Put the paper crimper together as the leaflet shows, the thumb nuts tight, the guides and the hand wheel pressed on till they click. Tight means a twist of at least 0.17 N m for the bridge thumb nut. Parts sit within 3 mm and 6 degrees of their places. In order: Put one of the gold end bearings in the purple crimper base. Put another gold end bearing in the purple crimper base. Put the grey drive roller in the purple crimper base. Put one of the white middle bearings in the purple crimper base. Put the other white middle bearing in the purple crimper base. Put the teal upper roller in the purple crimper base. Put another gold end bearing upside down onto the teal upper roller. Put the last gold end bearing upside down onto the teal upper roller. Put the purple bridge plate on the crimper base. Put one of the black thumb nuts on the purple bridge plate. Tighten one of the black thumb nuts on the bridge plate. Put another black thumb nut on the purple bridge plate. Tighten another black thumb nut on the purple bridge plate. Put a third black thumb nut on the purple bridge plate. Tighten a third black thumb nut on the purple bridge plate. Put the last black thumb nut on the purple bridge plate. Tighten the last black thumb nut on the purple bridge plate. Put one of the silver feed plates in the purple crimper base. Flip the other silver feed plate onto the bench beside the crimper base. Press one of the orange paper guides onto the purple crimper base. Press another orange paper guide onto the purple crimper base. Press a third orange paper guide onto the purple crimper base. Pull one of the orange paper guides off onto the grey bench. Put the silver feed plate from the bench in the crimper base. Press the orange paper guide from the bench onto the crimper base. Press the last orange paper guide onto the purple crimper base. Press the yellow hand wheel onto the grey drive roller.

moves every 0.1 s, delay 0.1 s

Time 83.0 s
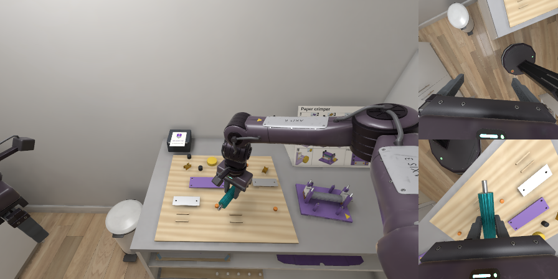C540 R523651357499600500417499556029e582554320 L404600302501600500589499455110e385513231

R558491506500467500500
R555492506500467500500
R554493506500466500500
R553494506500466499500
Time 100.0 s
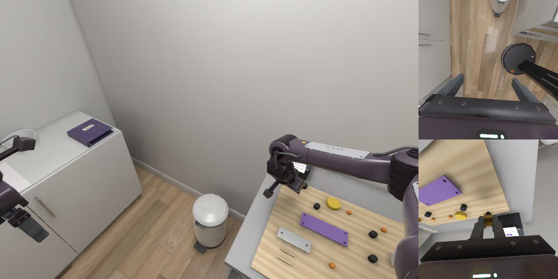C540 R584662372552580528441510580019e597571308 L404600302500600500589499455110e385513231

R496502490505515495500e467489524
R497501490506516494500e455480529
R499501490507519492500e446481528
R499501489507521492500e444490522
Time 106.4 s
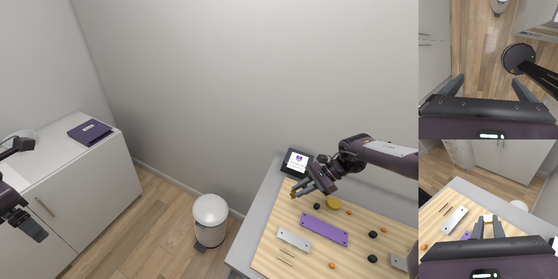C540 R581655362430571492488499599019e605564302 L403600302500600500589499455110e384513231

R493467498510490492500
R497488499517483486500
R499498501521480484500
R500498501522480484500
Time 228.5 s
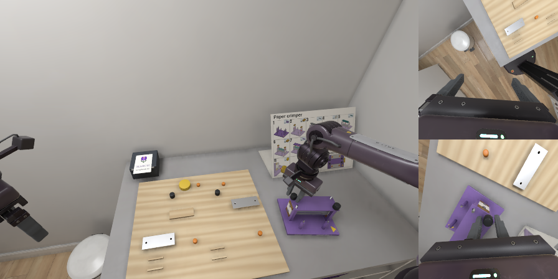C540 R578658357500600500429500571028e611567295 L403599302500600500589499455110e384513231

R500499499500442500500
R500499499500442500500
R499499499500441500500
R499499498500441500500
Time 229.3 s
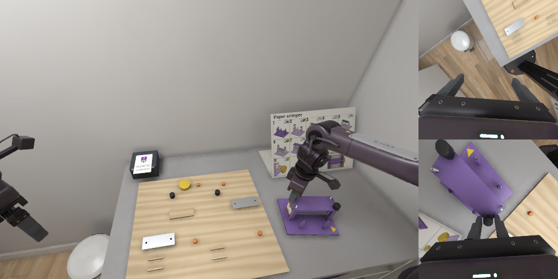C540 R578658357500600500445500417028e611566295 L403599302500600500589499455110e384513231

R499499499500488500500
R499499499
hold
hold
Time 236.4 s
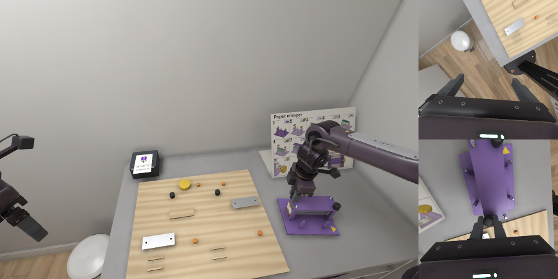C540 R578658357500600500480500402021e611565296 L403599302500600500589499455110e385512231

R500499498500559500500
R499499498500559500500
R499499498500558500500
R499499498500558500500
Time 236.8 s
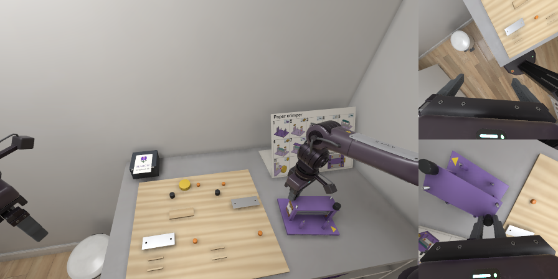C540 R578658357500600500411500454021e611566295 L403599302500600500589499455110e384512231

R499499498500558500500
R499499498500559500500
R499499498500559500500
R499499498500558500500
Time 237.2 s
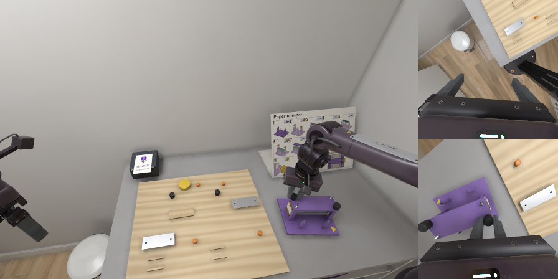C540 R578658357500600500408500539021e611567295 L403599302500600500589499455110e384512231

R499499498500559500500e497501504
R499499499500559500500
R499499499500559500500
R499499499500559500500
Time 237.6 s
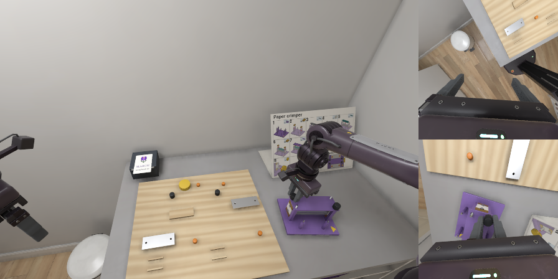C540 R578658357500600500473500596021e611568295 L403599302500600500589500455110e384512231

R499499499500559500500
R499499499500559501500
R500499499500559500500
R501499498500560500500
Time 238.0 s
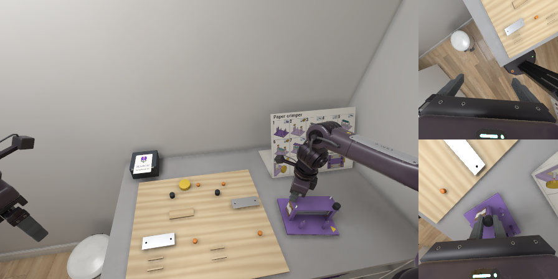C540 R578658357500600500557500582021e611570294 L403599302500600500589499455110e384512231

R500499498500559500500
R499499498500560500500
R499499498500555500500
R499499499500547500500e498501502
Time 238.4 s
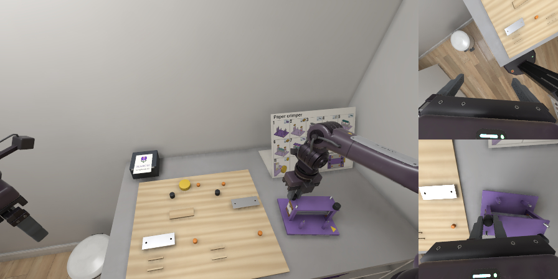C540 R578658357500600500600500507021e611571294 L403599302500600500589499455110e384512231

R499499499500537500500
R499499499500525500500
R499499498500515500500
R499499498501510500500
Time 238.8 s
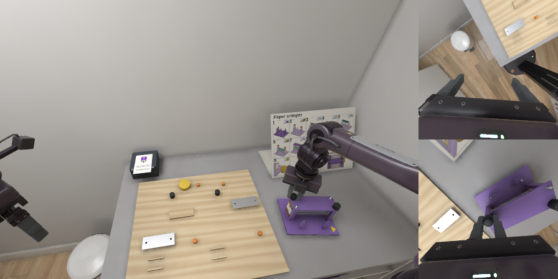C540 R578658357500600500589500454021e610571294 L403599302500600500589499455110e384513231

R499499499501507500500
hold
hold
R499499499500501500500
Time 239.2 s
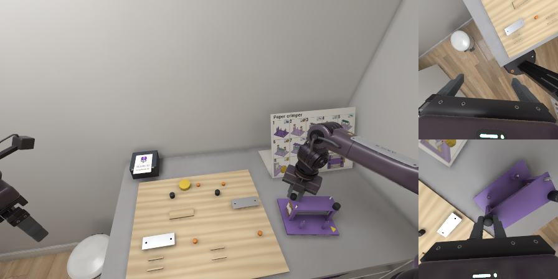C540 R578658357500600500584500445021e611571294 L403599302500600500589499455110e384513231

hold
R499499499500501500510
R499499499500501500507
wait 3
R500499498
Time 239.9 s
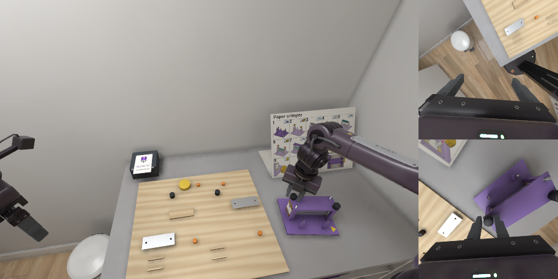C540 R578658357500600500583500445028e611571294 L403599302500600500589499455110e384513231

R500492498
R500479498
R491473501500495500500e497489508
R475477505500487500500e489486519
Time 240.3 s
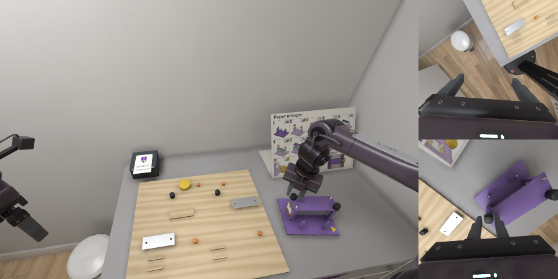C540 R578654357500600500583500445028e611570293 L403599302500600500589499455110e384513231

R462484510500480500503e481489526
R452493513500476499500e472495532
R446502515500473499505e465495535
R444509515500472500500e461492534
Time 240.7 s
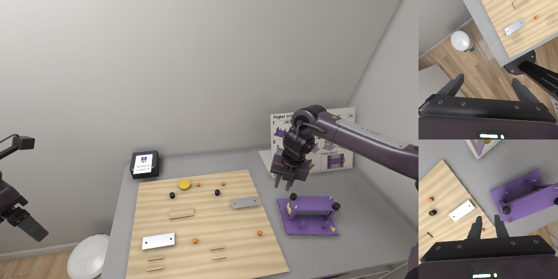C540 R563648362500600500595500469028e604565303 L403599302500600500589500455110e384513231

R445512514500472501500e456487534
R447516513500471500500e452491530
R449518514501471500500e449501526
R449521514501472500500e446509521
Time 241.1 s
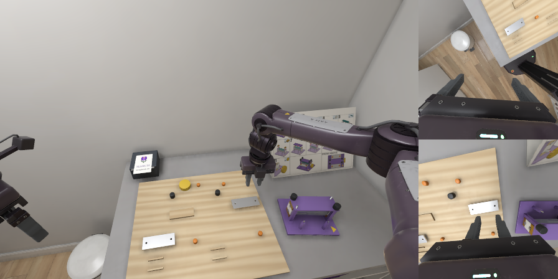C540 R539653369500600500599500513033e586561317 L404599302500600500589499455110e385513231

R449523514500472500503e441511516
R450525513500473500500e437512511
R457525511501477500500
R474525505501487500500
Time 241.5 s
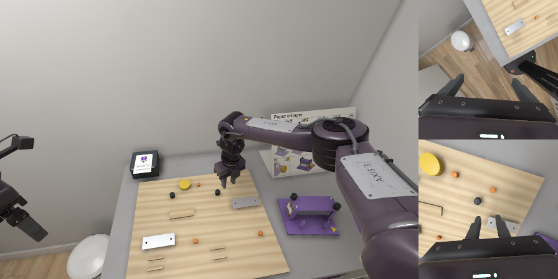C540 R517664375500600499585500553033e562565325 L404599302500600500589499455110e385512230

R492522500501496501500
R501513498
hold
R502499499500500500500
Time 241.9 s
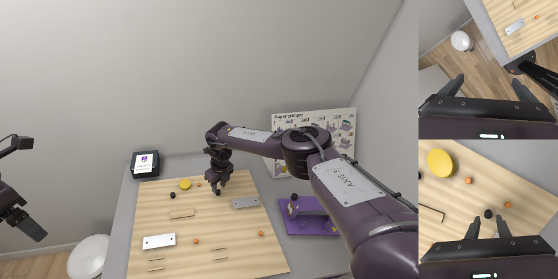C540 R510673377500600500578500563036e552570324 L404599302501600500589499455110e385512230

hold
hold
hold
hold
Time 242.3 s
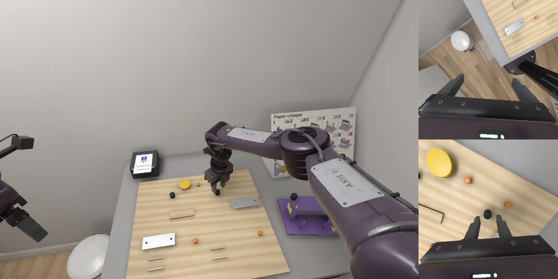C540 R510673377500600500578500563036e551570324 L404599302501600500589499455110e385512230

hold
hold
hold
R502500498
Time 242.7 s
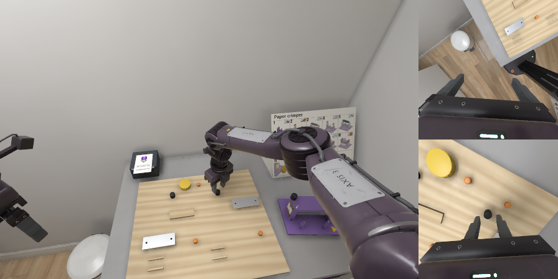C540 R510673377500600500578500563036e551570324 L404599302500600500589499455110e385512230

R503500498
hold
hold
R500507498
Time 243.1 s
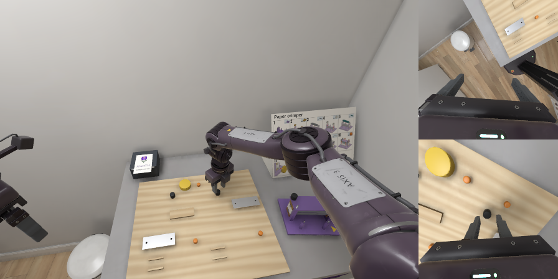C540 R510673377500600500578500563036e552570324 L404599302501600500589499455110e385512230

R499514498
R499517498
R501515499
R501508498
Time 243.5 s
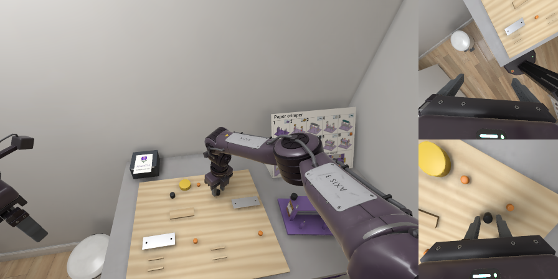C540 R509679377500600500578500563036e548574323 L404599302501600500589499455110e385512230

hold
hold
R502499498500500500476
hold
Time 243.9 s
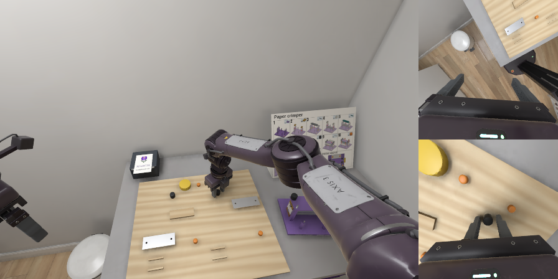C540 R510680377500600500578500563036e547575323 L404599302500600500589499455110e385512230

R501499498
hold
hold
hold
hold
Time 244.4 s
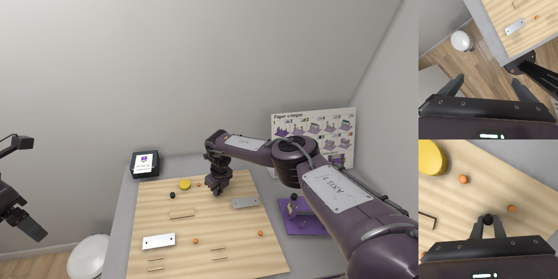C540 R510681377500600500578500563021e547575323 L404599302501600500589499455110e385512230

hold
R501485499
R503470498
R510463496500494501500
R518464494500486500500
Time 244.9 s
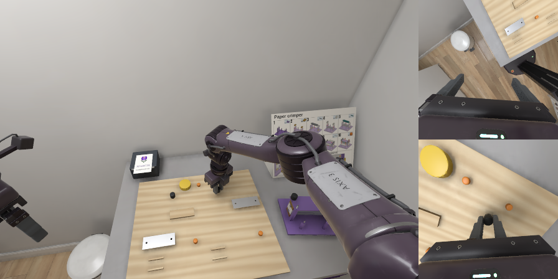C540 R510674377500600500578500563021e551571324 L404599302501600500589499455110e385512230

R524471494500477500500e525478502
R528481493499471500500e522480500
R530488493499468500500e522485498
R531490493500467500500e523486497
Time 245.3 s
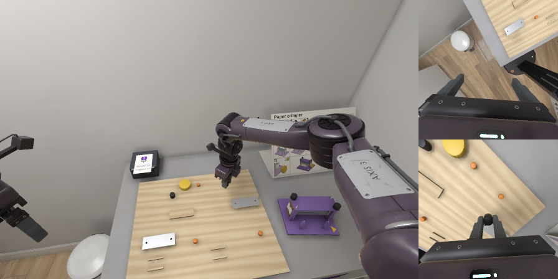C540 R519662375500600500554500584021e565561325 L404599302501600500589499455110e385513231

R533490493500467500500
R533489493500467500500
R533489492500468500500
R532489492500468500500
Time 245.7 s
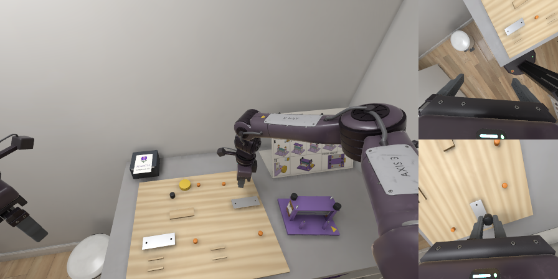C540 R533658373500600500506500600021e577555322 L404599302501600500589499455110e385512230

R531490493500467500500
R531490493500467499500e517487491
R531491493500467499500e516491491
R531491493500467500500e518496489
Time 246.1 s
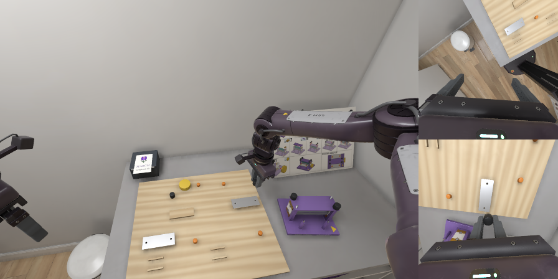C540 R547653370500600500458500591021e587549317 L404599302500600500589499455110e385512231

R530492493500467500500e517499489
R529492493500467500500e516502489
R528492494500467500500e515500489
R529493494500467500500
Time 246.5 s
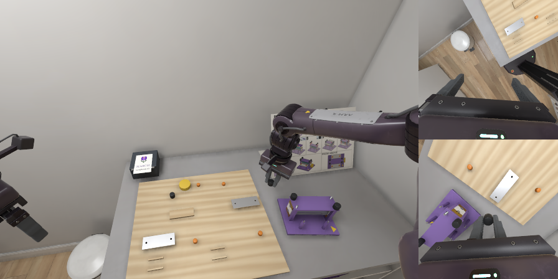C540 R560650367500600500419500559021e597548311 L404599302500600500589499455110e385512231

R530493493500467500500
R533493492500467500500e517505485
R536494492500467499500e517505484
R537495491500467499500e513500486
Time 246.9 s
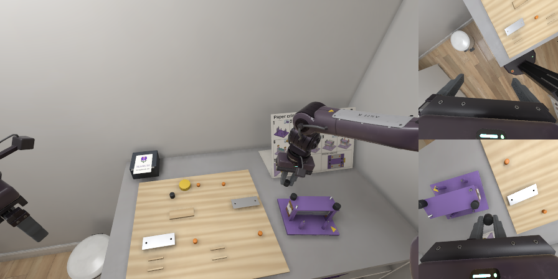C540 R573648365500600500401500512021e605549304 L404599302500600500589499455110e385513231

R535496492500467500500
R533497492500467500500
R532498493500467500500
R532498493500467500500
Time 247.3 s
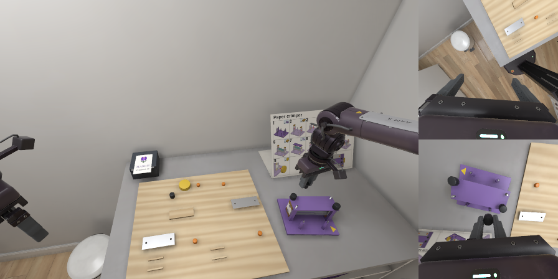C540 R589646362500600500407500463021e611549297 L403599302500600500589499455110e384513231

R532499492500467499500
R531499492500467499500
R529500493500467500500e507508492
R526502493500470500500e504507494
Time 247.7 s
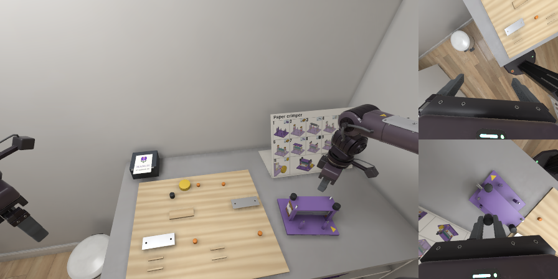C540 R603646359501600500436500423021e615551291 L403599302500600500589499455110e384513231

R520510494500479500500
R511515497500489500500
R504511498
hold
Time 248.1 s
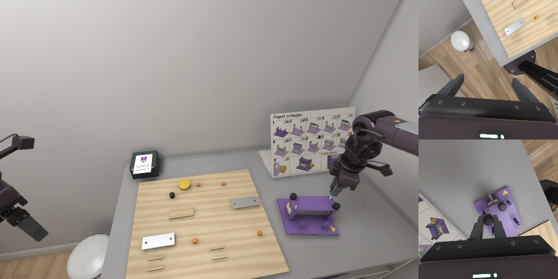C540 R612651358500600499465499407021e616553289 L403599302500600500589500455110e384513231

hold
R499498497501500500500
hold
hold
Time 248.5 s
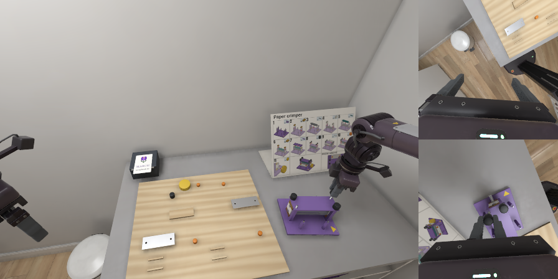C540 R612651357500600500465500406021e616553289 L403599302500600500589499455110e384513231

R500499499
hold
hold
hold
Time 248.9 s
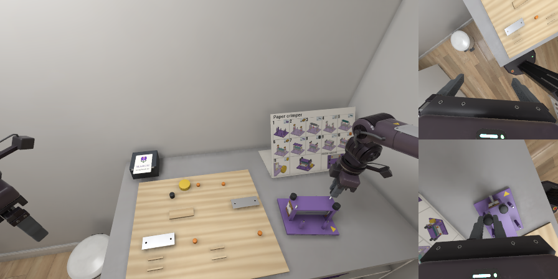C540 R613651358500600500465500406021e616553289 L403599302500600500589500455110e384513231

hold
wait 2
R499502497
R499505496
R499505497
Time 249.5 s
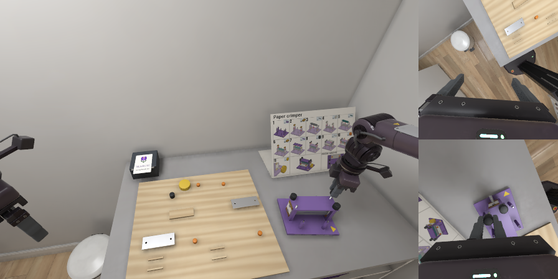C540 R612652357500600500465500406021e616554289 L403599302500600500589499455110e384513231

R499504498
hold
R499501498
R499501499
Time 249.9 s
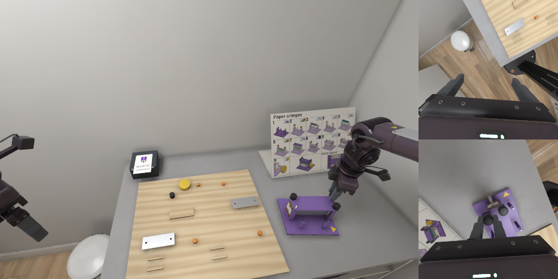C540 R612654357500600500465500406021e616554289 L403599302500600500589499455110e384513231

R500502499
hold
hold
hold
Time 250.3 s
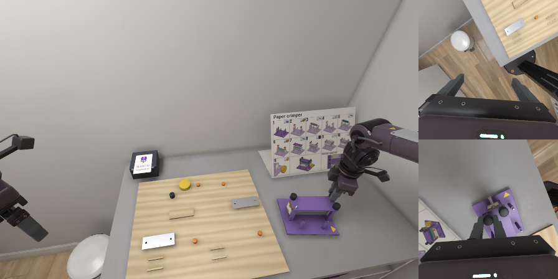C540 R613655357500600500465500406021e616554289 L403599302500600500589499455110e384513231

hold
hold
R498498498
R497498498
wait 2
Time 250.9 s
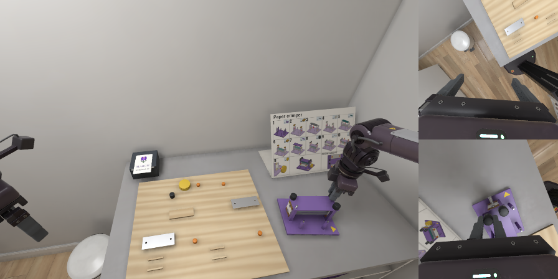C540 R612655357501600500465500406021e616554289 L403599302500600500589500455110e384513231

hold
R498501499
R498503499
R498504498
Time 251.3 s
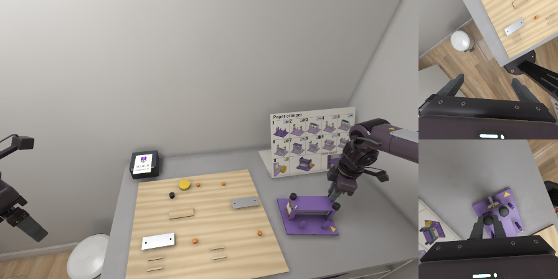C540 R612656357501600500465500406021e616554289 L403599302500600500589500455110e384513231

R498504498
hold
R498500498499503501500
R497499499500524501500
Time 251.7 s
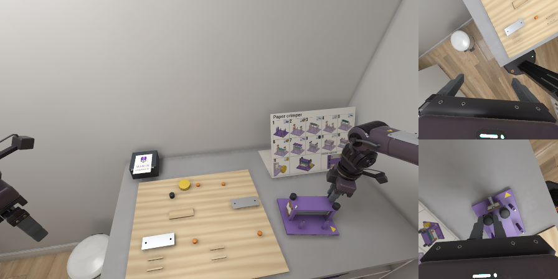C540 R612657357501600500464500407021e615554290 L403599302500600500589500455110e384513231

R498499499500547500500
R498499499500556501500
R498499499500558501500
R498499499500559500500
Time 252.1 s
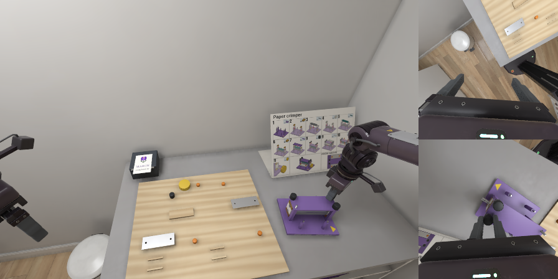C540 R612657357500600500413500450021e615555290 L403599302500600500589500455110e384513231

R498499498500559500500
R498499498500559500500
R498499498500559500500
R498499498500559500500
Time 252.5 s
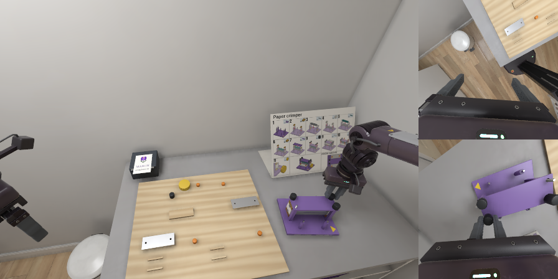C540 R613657357500600500407500536021e615556290 L403599302500600500589500455110e384513231

R497499498500559500500
R497499498500559500500
R497499498501559500500
R497499498501559500500
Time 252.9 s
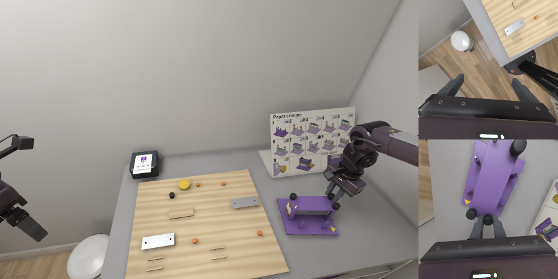C540 R613658357500600500469500595021e615557289 L403599302500600500589500455110e384513231

R497499498500559501500e499499502
R497499498500559501500
R496499498500559500500
R496499498501559500500
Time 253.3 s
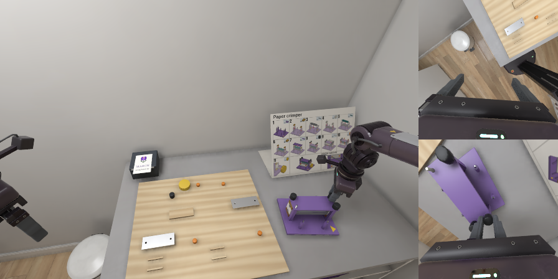C540 R613657357500600500555500584021e616557289 L403599302500600500589499455110e384513231

R496499498501558500500
R496499498500558501500
R496499499500559501500
R496499499500559500500
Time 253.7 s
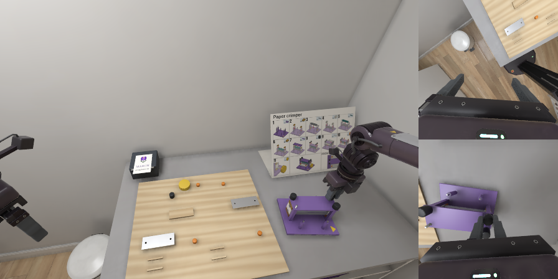C540 R613658356500600500599500510021e616558288 L403599302500600500589500455110e384513231

R496499499500559500500e498499504
R496499499501559500500e499498505
R496499499500554500500
R497499499500534500500
